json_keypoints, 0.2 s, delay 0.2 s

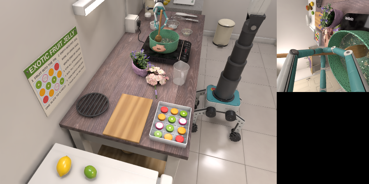R 617 226 210, -18 90 -40, -43 -44 -79, 5, tips 0 -6 198, 5 2 199, -14 9 199. Base. Camera 412 1464 808, 20 -69 -69, -96 -27 0
{"arm": {"points": [639.0, 117.7, 257.3, 622.5, 231.2, 219.6, 611.6, 220.1, 199.7], "thumb": [0.0, -5.6, 197.7], "index": [4.9, 2.3, 199.3], "middle": [-13.6, 8.7, 199.3]}, "base": [0.0, 0.0, 0.000]}

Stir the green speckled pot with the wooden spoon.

{"arm": {"points": [610.2, 192.2, 257.3, 593.5, 304.4, 216.8, 584.9, 295.6, 201.0], "thumb": [-1.0, 2.2, 195.1], "index": [-6.1, 1.2, 196.3], "middle": [2.2, -1.6, 192.4]}}
